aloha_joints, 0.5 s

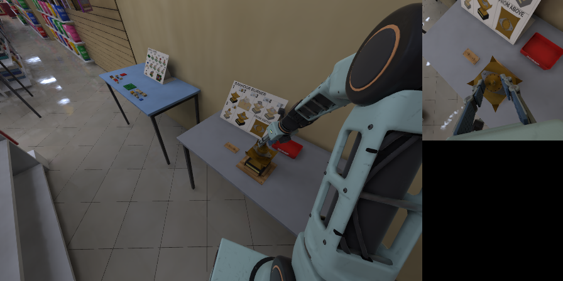R joints -6 25 -5 112 31 26 124, 570 72 206, 33 20 -92, 53 -85 0, 44. Torso joints 412. Base. Camera -4 162 750, 66 23 -72, 34 -94 0
[-0.105, 0.444, -0.087, 1.953, 0.549, 0.455, 2.160, 0.32, 0.412, 0.000, 0.000, 0.000]

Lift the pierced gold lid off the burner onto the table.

[-0.099, 0.444, -0.081, 1.956, 0.556, 0.447, 2.151, 0.08, 0.412, 0.000, 0.000, 0.000]
